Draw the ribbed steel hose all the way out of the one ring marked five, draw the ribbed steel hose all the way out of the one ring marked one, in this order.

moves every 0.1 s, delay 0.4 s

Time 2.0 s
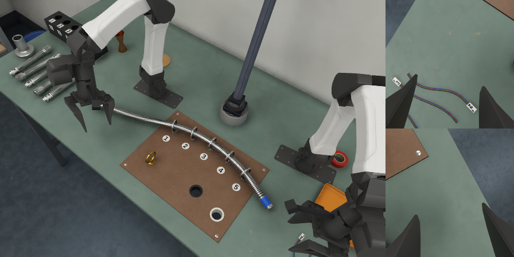C556 R429695380497593463417477449075 L566694295463592485516522596075

hold
R506500504500497499500 L500500500498505499500
R514501509501493498496 L500500500495513498500
R525502515502489496500 L500500499491523496500
R533503521503486495496 L500500498487531495500
R537505524503484494500 L500499499485535494500
R538507525502483494495 L500499499485536494500
R537509524502482493500 L500500499485537494500
R536510524502482493496 L500500499485537493500
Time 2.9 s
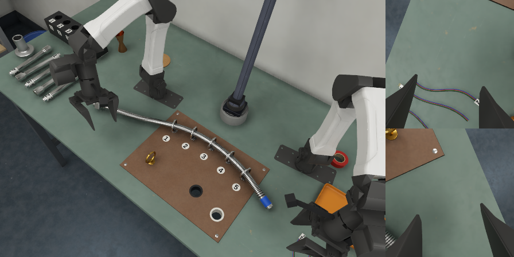C556 R437695384505594465424481438067 L566694296462591485542531585075

R534512522503483494500 L500500499486536493500
R531515520503483494500 L500500499486536493500
R528517517502483494500 L500501499486537493500
R524518514502484494497 L500500500485537493500
R519518510502486494500 L500500500487533494500
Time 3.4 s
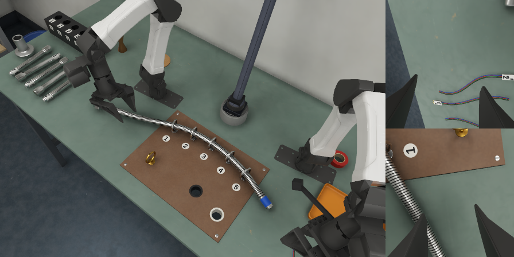C556 R454700396524594474444492418058 L566694296462591485585541534075

R513517507502488495500 L500500500489528495500
R509512505502491497500 L500499499492519497500
L500499499496509498500
R502503501
hold
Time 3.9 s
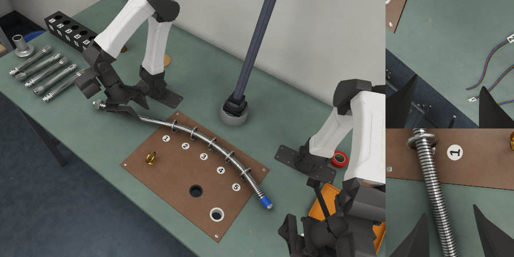C556 R464708402537592485465499406055 L566694296462591485591533473075

R501503501500499499497
R503508504
R505517507
R505522508
R503522506500500500500
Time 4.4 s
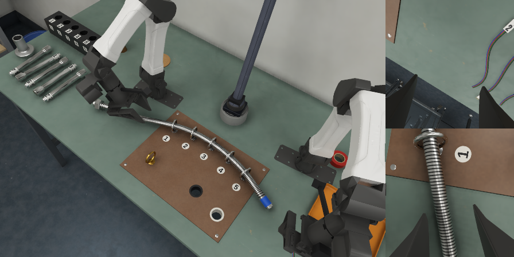C556 R464709402538592487468500405055 L566694296462591486589531466075

R502518504
R502516503
R501511503500500500497
R500506502501500500497
hold
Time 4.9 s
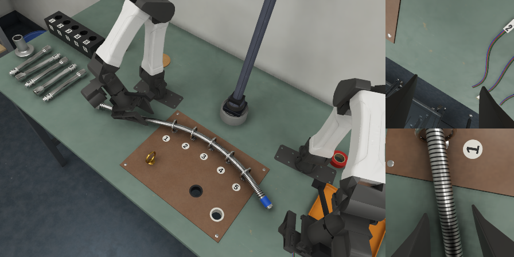C556 R466717404539591487469500405052 L566694296462591486589531466075

R500502502501500500460
R500502501500500500460
R500502501500500500473
hold
hold
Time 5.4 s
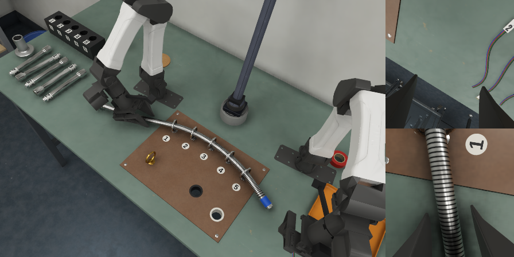C556 R466720405539591487469500405038 L566694296462591486589531466075

hold
R489496500500499502500 L489497510498505500500
R477489500500499505500 L477497521497509500500
R465479498499498509500 L468498532495512500500
R459469497498497512500 L465499537495512500500
R456460498497496514500 L463500541495513500500
R456453499495496516500 L461501542495514500500
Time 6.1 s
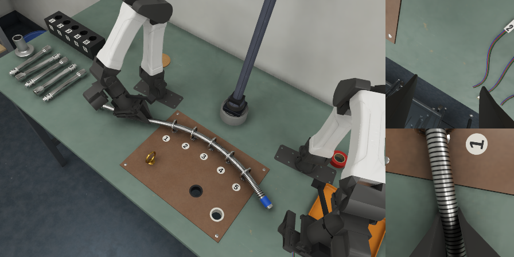C556 R466720405539591488469500405019 L565694297462591486588531464075

R458451499492497517500 L460501542495514500500
R460450499489498517500 L460501542495513501497
R459451500487499519500 L460501542495513501500
R439449497485503529500 L461501542495514501500
R422446495485506537500 L459501542495514500500
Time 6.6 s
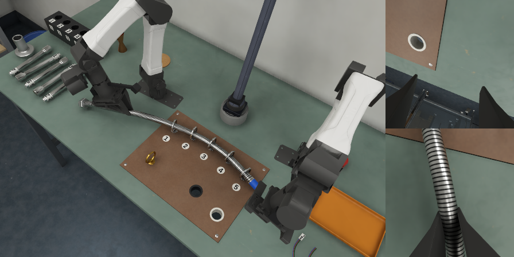C556 R448705405523596487475493404019 L547694315458590489577529443075

R433448500491505531500 L456502542495514500500
R444455505496505525500 L454502541495514501500
R444458508498506522500 L455502542495515501496
R441463509501506521500 L456502542495515501500
R437468510504506520500 L456502541495515501500
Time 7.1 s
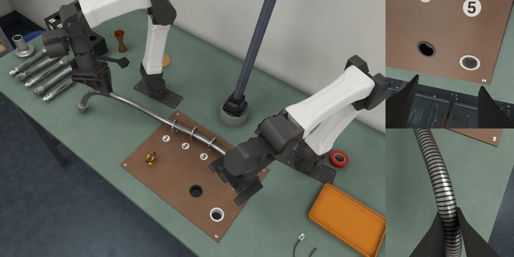C556 R432683406501596471479472406019 L527694336455589492561524424072

R434473510506505519500 L456502542495516502500
R431476511506505518500 L455503543495517502497
R429480512506504518500 L456504542494518501500
R423480514505504520500 L456505542494518501500
R407476515504505528500 L459508542494519500500
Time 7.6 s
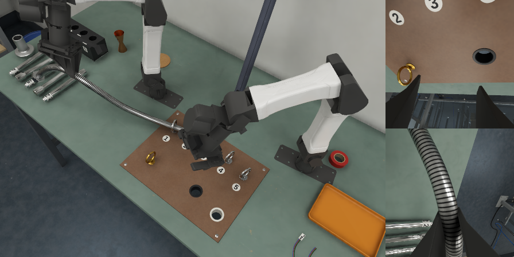C556 R408668411471593475481469407019 L506696357453588497539518410068

R394471516502506535500 L463511541493520500500
R397470515501506536500 L466513538493520500500
R428479511501504524500 L469515535493520499497
R461487505 L473516530493519499500
L478517526494518499500
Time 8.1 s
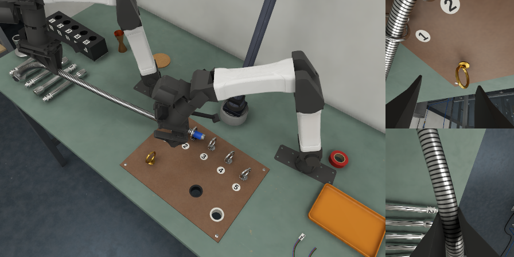C556 R388668417471595488480481404019 L483697379450586504507509401065

L484516521495515499500
L489514516496512499500
L495510510498508499500
hold
R489488499499500507500
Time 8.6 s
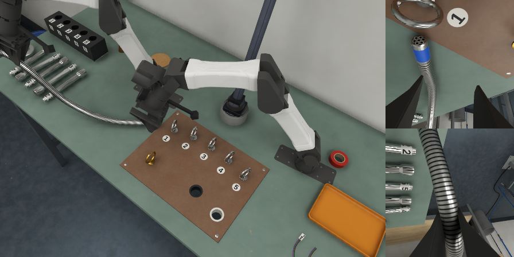C556 R367665421451587491480479404019 L470702393450586510479499402062

hold
hold
hold
hold
hold
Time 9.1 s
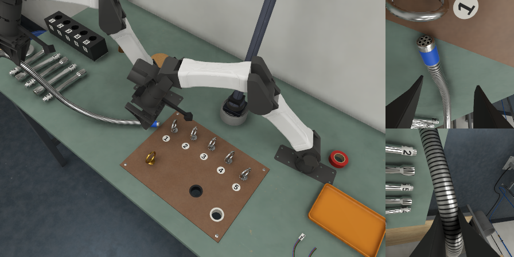C556 R367665421452587491480479404019 L467705397451586512469496405062

hold
hold
hold
hold
hold
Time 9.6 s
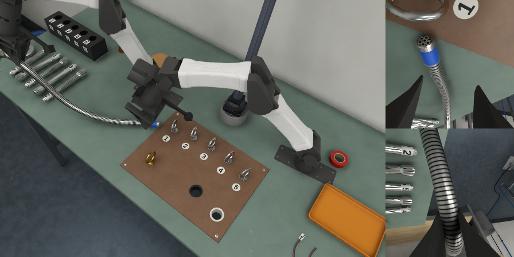C556 R367665421452587491480479404019 L467705397451586512469496405062

hold
hold
hold
hold
hold
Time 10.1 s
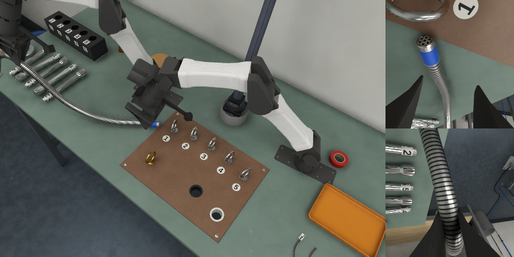C556 R367665421452587491480479404019 L467705397451586512469496405062

hold
hold
hold
hold
hold
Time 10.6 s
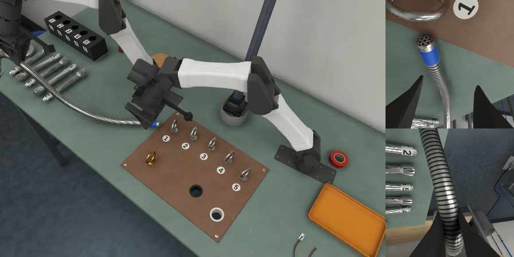C556 R367665421452587491480479404019 L467705397451586512469496405062

hold
hold
hold
hold
hold
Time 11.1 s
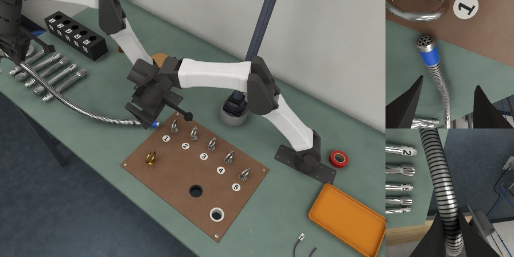C556 R367665421452587491480479404019 L467705397451586512469496405062

hold
hold
hold
hold
hold
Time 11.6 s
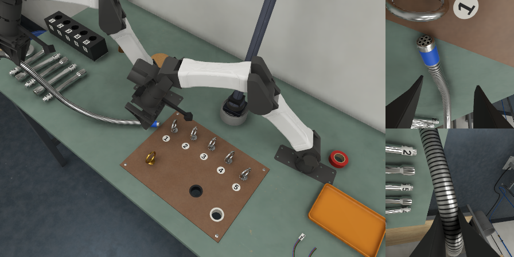C556 R367665421452587491480479404019 L467705397451586512469496405062

hold
hold
hold
hold
hold
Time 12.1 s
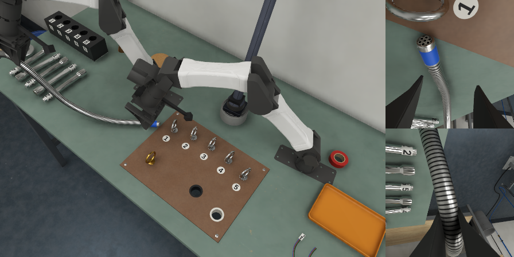C556 R367665421452587491480479404019 L467705397451586512469496405062

hold
hold
hold
hold
hold
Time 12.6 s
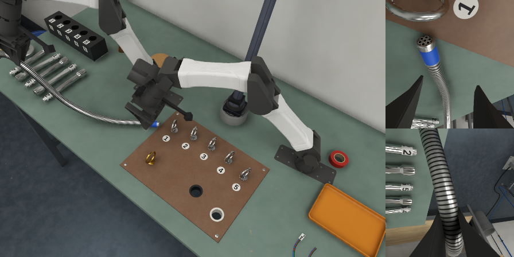C556 R367665421452587491480479404019 L467705397451586512469496405062

hold
hold
hold
L499512509501499496497
L497519516503496494495
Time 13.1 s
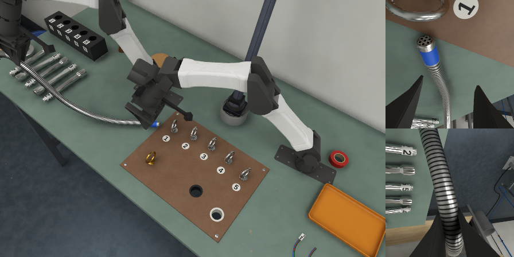C556 R367665421452587491480479404019 L467705397451586512469496405062

L495524519505493492500
L495526516506491491500
L494526512506492493500
L494525510504495495497
L496523509
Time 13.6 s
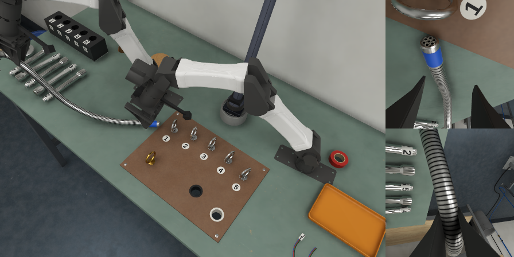C556 R367665421452587491480479404019 L465708400454588513472500404057

L496520505
L499514504
hold
L502510503500500498460
L503510502500500497460
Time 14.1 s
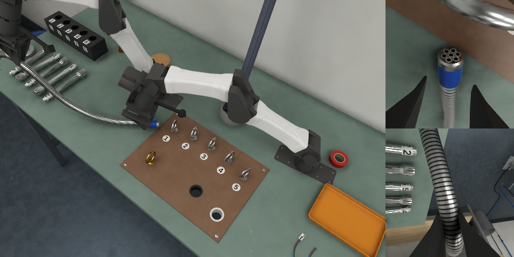C556 R367665421452587491480479404019 L462717405459590515481507402054

L503510502500500497468
hold
hold
hold
hold
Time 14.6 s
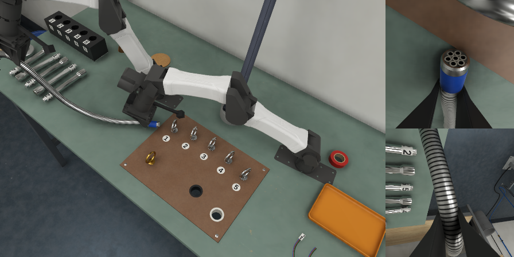C556 R367665421452587491480479404019 L461718405458590515482508402019

hold
hold
hold
R499488498499500506500 L504502495499502498500
R510488496498501505500 L507492486498504498500
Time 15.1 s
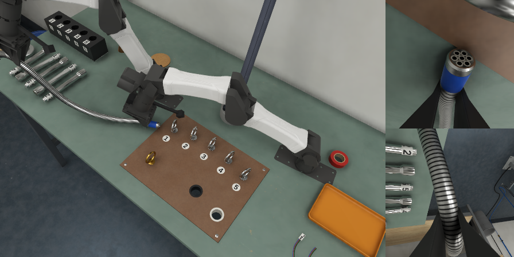C556 R367665421452587491480479404019 L461718405458590515482508402019

R523487494497501504500 L517484477498507498500
R532484491496501503500 L527475466497507499500
R535482489496501503500 L535470459497507501500
R535484488495501503500 L537469458497507504500
R534487488494500502500 L538474460498507505500
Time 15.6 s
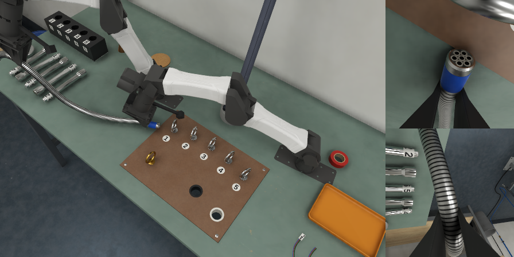C556 R369666421453588491479479404019 L461718403459590515480507402019

R534491489493500501500 L538479463498508505500
R533494489492500500500 L539484464498509505500
R535496488491501499500 L540487464498510504500
R538499487490500498500 L542490464497511504500
R542503486488500497500 L543492464496511504500
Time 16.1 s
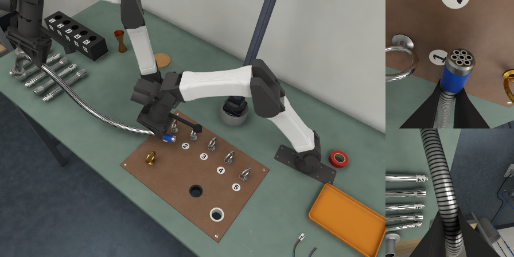C556 R389664417458590487476475406019 L480710382463592514468501405019

R544511486488500494500 L542496466496512504500
R544519486488499492500 L539498468495513504500
R541527486490498489500 L535499472495512504500
R538533486492498487500 L532500474496511504500
R533538485495498486500 L529501475497510505500
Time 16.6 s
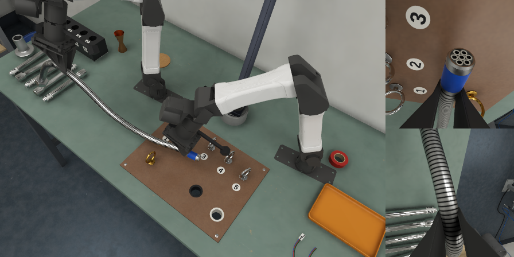C556 R407668413467592477472468410019 L499708366463592514454495411019

R529542486497499485500 L527503476497509505500
R525545488499499484500 L525505476498508505500
R522548490501500482500 L524507477498507505500
R520548491501501481500 L523510477498505505500
R520547491502502481500 L521512480499504505500
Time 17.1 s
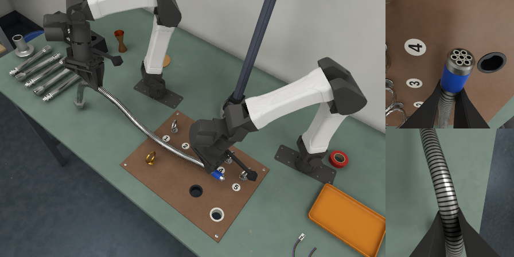C556 R428685408491594468465467412019 L519710351464592514438488422019

R517540492501503483500 L515512484500503504500
R512531493500503487500 L510511489499503503500
R509523495499503490500 L506508493
R507517496499503492500 L505507495
R507510497
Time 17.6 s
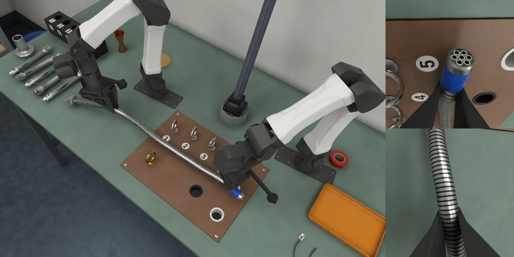C556 R438709405518595472457482411019 L533716339463592515432484429019

hold
R508500497498501495500
hold
hold
R508498498498501495525 L503503497499500500525
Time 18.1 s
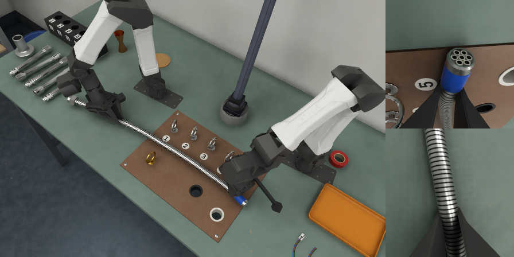C556 R440720404527593473453489413019 L535719337461591516431483430019

R508496498498501495527 L503501497499500500528
R507489498 L504493498
R505482498499501497511 L509486503500500497514
R501471496 L509473503
R497462494498501501514 L506461501499500500515
R495455493 L508452502
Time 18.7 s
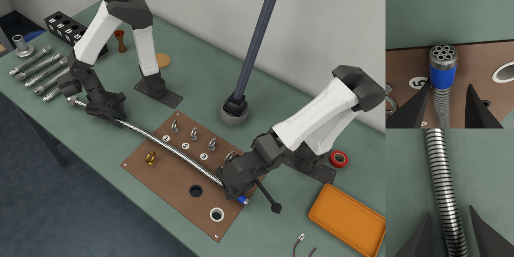C556 R442719404530591473452490413046 L535718336459590515431481430047

R496452493498500501504 L513450505499500501503
R496455492 L516455507499500501500
R496463493499500500500 L515465507
R498476495 L510479505
hold
